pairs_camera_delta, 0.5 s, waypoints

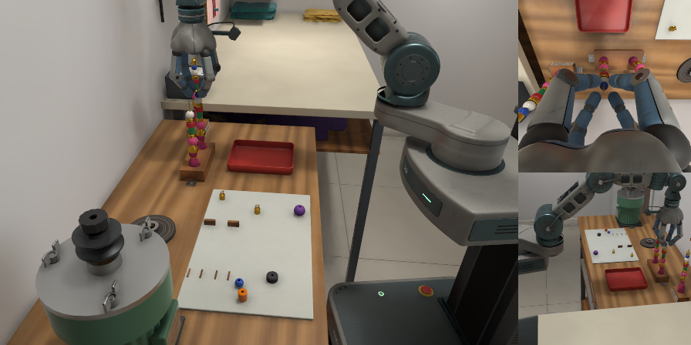R -153 -207 1001, -1 85 53, -77 33 -55, 24, tips 0 -22 158, 22 0 157, 0 22 158, -22 0 158. Base. Camera 555, 1 -85 -53

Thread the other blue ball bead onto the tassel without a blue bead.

position x=+23 y=+26 z=-80 rotation rx=-0.2 ry=+0.1 rz=-0.1 grip=+1 thumb thumb_x=+0 thumb_y=-1 thumb_z=+0 index index_x=-1 index_y=+0 index_z=+0 middle middle_x=+0 middle_y=+0 middle_z=+0 ring ring_x=-1 ring_y=+0 ring_z=+0 | base forward=+0 left=+0 turn_left=+0.0
